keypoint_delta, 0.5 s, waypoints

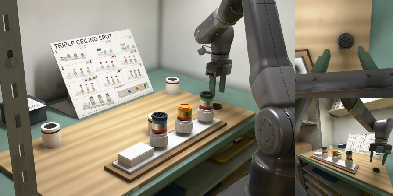R 277 488 1352, 0 100 -1, 67 0 75, 59. Base. Camera 574, 1 36 93, 100 -1 0

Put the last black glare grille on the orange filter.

R502556505500500502500499502 B500500500
